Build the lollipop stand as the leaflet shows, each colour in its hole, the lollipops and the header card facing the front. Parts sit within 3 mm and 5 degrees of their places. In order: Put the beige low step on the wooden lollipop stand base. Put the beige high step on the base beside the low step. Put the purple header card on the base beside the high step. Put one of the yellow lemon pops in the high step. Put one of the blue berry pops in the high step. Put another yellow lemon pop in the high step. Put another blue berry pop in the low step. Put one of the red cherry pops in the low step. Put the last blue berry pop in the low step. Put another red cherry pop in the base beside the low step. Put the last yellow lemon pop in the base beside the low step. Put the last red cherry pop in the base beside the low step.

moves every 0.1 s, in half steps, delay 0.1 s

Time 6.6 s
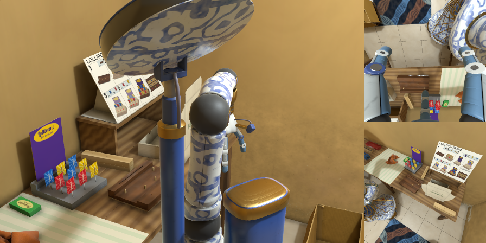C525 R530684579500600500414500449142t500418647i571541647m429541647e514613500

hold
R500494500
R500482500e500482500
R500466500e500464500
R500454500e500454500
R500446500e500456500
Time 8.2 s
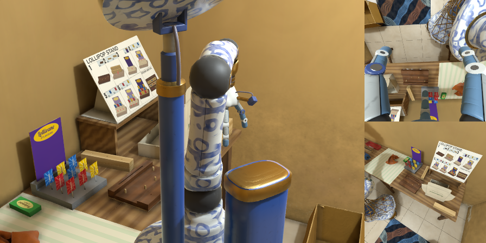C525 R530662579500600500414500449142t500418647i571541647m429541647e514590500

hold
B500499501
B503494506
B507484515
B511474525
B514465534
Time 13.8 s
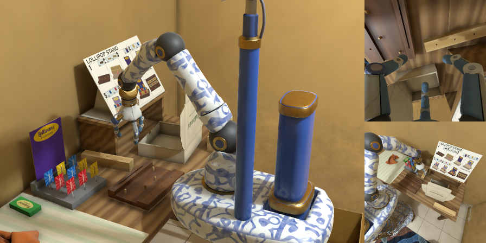C525 R444718680500599515466486593081t500451647i542524647m458524647e489610615

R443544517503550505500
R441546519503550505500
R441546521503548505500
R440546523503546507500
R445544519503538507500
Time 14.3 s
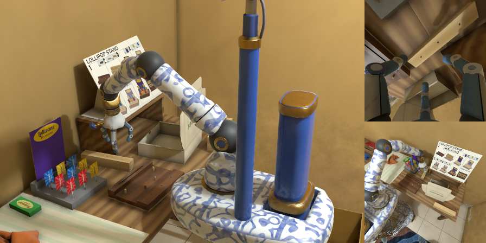C525 R428730686505599516511483598081t500451647i542524646m458524647e473628619

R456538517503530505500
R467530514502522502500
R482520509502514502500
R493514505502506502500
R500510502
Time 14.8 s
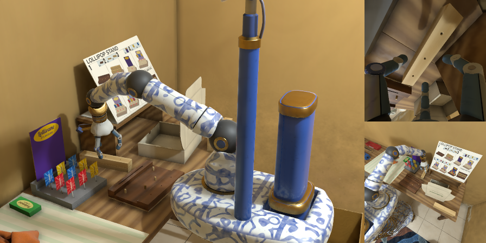C525 R418738690507598516533483593081t500451647i542524646m458524646e467641622

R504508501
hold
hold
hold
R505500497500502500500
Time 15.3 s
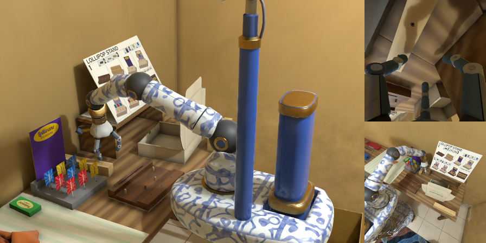C525 R417739691506598516533483593081t500451647i542524646m458524646e467642623

R503500496
R497498495497500504500
R487498491494500509500
R480494490489500514500
R474492487486500518500
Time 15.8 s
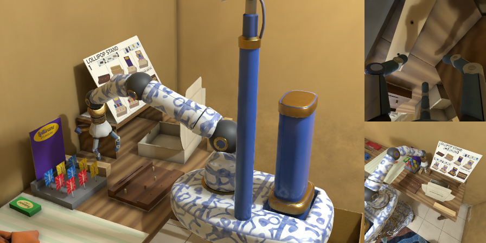C525 R414739690502599513535487593081t500451647i542524646m458524646e468642625

R476492487486500518500
R482494488489500514500
R489500492494500509500
R495508493497500505500
R501510494
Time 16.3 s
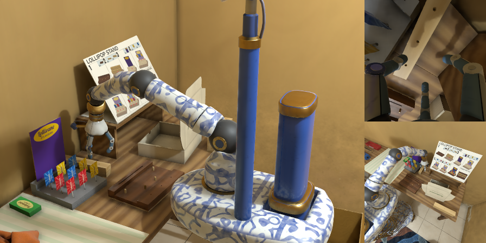C525 R408738687491600504535500594081t500451647i542524646m458524646e470642628

R505508497
hold
hold
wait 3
R509500498
hold
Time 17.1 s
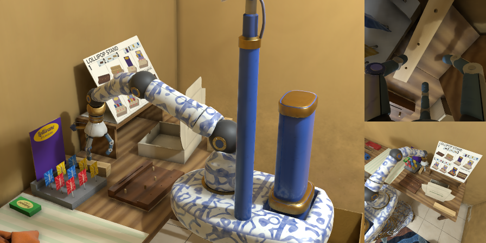C525 R408739687490599503535500594081t500451647i542524646m458524646e470643628

hold
hold
R500496490498500502500t500505500i496498500m504498500
R493494482495500503500
R489492475493500503500t500501500i499499500m501500500
R487492473491500502500t500508499i490494499m510494499
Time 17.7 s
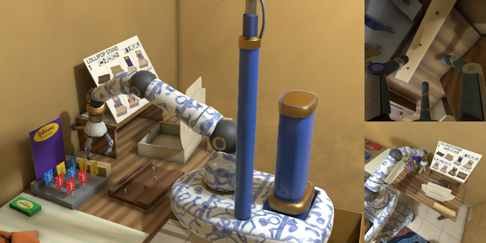C525 R406738685489599501535503594075t500455647i539523647m461523647e470642628

R492498480493500503500t500501500i499499500m501499500
R498506487t500508499i491495499m509495499
R504508493t500498500i503502500m497502500
R505506497
R507504497
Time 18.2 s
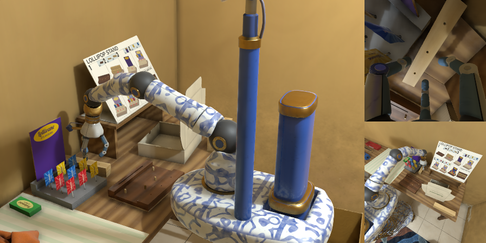C525 R404739682488599497535507593064t500459646i534520646m465520646e469644628

hold
hold
hold
R504510499
R504522499
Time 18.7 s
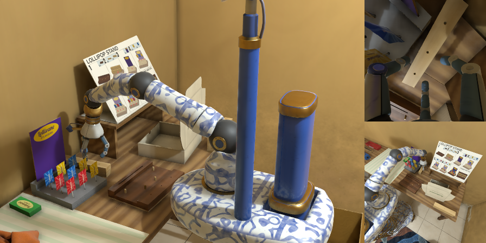C525 R404740682488599497535507593071t500456646i538522646m462522646e469644629

R505538497
R507548497500502502500
R507542497
R507530497
R505514495
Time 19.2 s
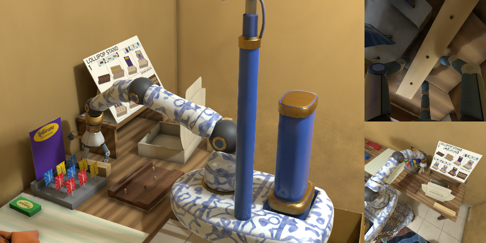C525 R404750682488599497536507593071t500456646i538522646m462522646e468650630

hold
hold
R507498497500500500500t500502500i498499500m502499500
Rt500505500i496498500m504498500
hold
Rt500505500i496498500m504498500
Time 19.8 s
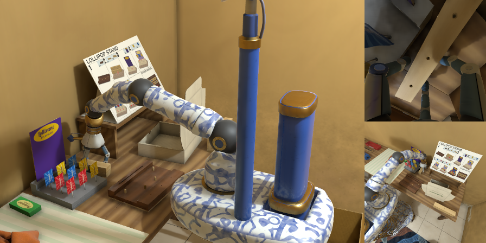C525 R404750682488599497536507593064t500460646i535520646m465521646e468650630

R505500497t500505500i496498500m504498500
Ri496498500m504498500
Rt500499500i496498500m504498500
Ri496498500m504497500
Ri497498500
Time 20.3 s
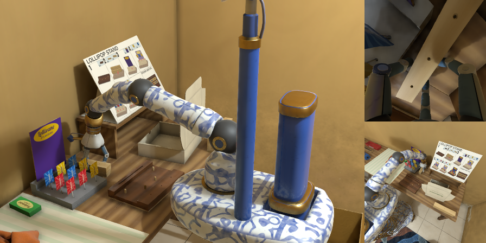C525 R403751682488599497536507593055t500462646i530518646m470518646e468651630

R507500497i497498500m503497500
Ri497498500m504498500
Ri497498500m504498500
Ri497498500m504498500
Ri497498500m504497500
